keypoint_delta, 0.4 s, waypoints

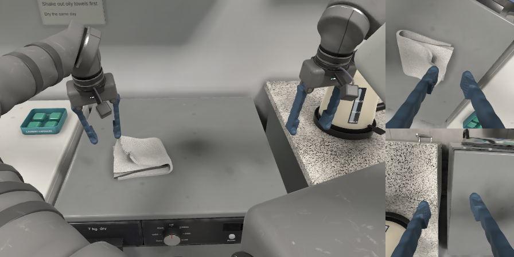R 267 434 645, -4 99 13, -97 0 -25, 70. L -214 488 680, 1 98 21, -95 8 -31, 40. Camera 1497, 0 57 82, 100 0 0

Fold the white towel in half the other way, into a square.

R500500500500500500500500500 L562571532483486527455495523
